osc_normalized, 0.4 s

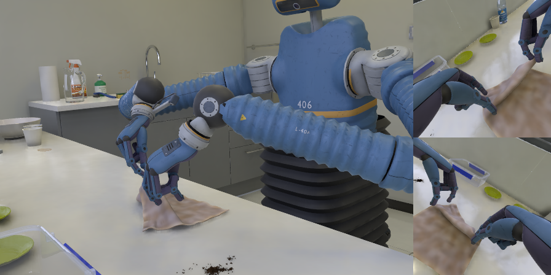R 697 -48 82, -7 34 -94, 99 12 -4, 0, tips 17 35 144, 16 51 142, 6 37 68, -9 36 58. L 736 119 64, -18 -29 -94, -93 37 6, 17, tips 16 -18 144, 15 -66 144, 5 -34 80, -9 -32 71. Camera 1171 830 344, -60 -78 -18, -79 61 -5

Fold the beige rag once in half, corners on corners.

[0.000, -0.001, 0.000, 0.000, 0.000, 0.000, 1.00, 0.000, 0.000, 0.000, 0.000, 0.000, 0.000, 0.000, 0.000, 0.000, 0.000, 0.000, 0.000, 0.112, -0.039, -0.107, 0.006, 0.014, -0.216, 0.71, 0.000, 0.000, 0.000, 0.000, 0.000, 0.000, 0.007, 0.001, 0.003, 0.000, 0.000, 0.000]
